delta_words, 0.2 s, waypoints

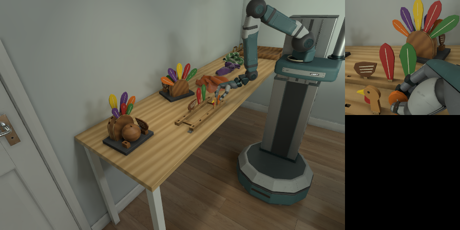R 249 586 1146, -51 68 -53, -75 -5 66, 2, tips 15 38 124, 24 54 126, 6 55 125. Base. Camera 653, -4 52 86, 100 7 0

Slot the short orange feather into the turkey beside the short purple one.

R up 5 close 2t501510497i499494498m500497499 B500500500
